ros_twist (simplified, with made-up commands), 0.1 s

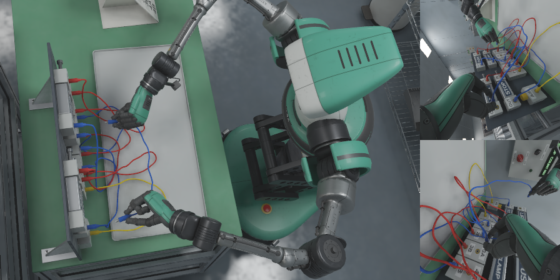R 681 -41 141, 84 -2 -54, 2 100 0, 0, tips 15 36 124, 16 57 125, 7 45 63, -10 43 56, -22 42 51. L 686 273 278, 85 4 -53, -5 100 0, 0, tips 14 -36 124, 17 -58 126, 7 -45 63, -10 -43 56, -22 -41 51. Base. Camera 720 570 1592, -19 -33 -93, -97 20 13

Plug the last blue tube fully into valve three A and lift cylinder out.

right_twist: {linear: {x: 0.168, y: -0.023, z: -0.043}, angular: {x: -0.06, y: -0.01, z: 0.10}}
right_gripper: {position: 0.000}
right_thumb: {thumb_x: 0.000, thumb_y: 0.000, thumb_z: 0.000}
right_index: {index_x: 0.000, index_y: 0.000, index_z: 0.000}
right_middle: {middle_x: 0.000, middle_y: 0.000, middle_z: 0.000}
right_ring: {ring_x: 0.000, ring_y: 0.000, ring_z: 0.000}
right_little: {little_x: 0.000, little_y: 0.000, little_z: 0.000}
left_twist: {linear: {x: 0.148, y: -0.021, z: -0.013}, angular: {x: -0.05, y: -0.04, z: -0.18}}
left_gripper: {position: 0.000}
left_thumb: {thumb_x: 0.000, thumb_y: 0.000, thumb_z: 0.000}
left_index: {index_x: 0.000, index_y: 0.000, index_z: 0.000}
left_middle: {middle_x: 0.000, middle_y: 0.000, middle_z: 0.000}
left_ring: {ring_x: 0.000, ring_y: 0.000, ring_z: 0.000}
left_little: {little_x: 0.000, little_y: 0.000, little_z: 0.000}
cmd_vel: {linear: {x: 0.000, y: 0.000}, angular: {z: 0.00}}
